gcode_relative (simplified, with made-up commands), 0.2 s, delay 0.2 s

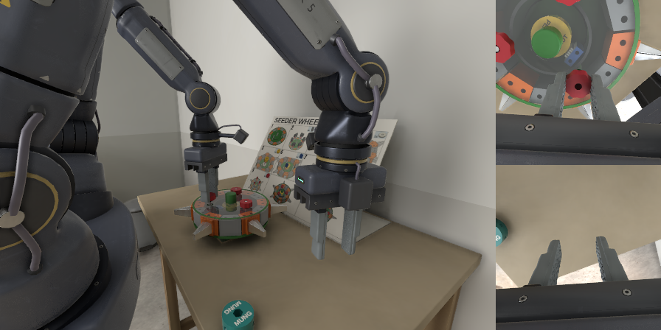R 428 -284 101, 0 0 -100, 96 -28 0, 38. L 348 21 97, 0 0 -100, -79 -61 0, 26. Base. Camera 175 -487 300, 47 85 -24, 87 -49 -2

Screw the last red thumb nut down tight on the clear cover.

T2 G91 G1 X0.2 Y0.0 Z-4.8 A0.0 B0.0 C0.0 S0.0
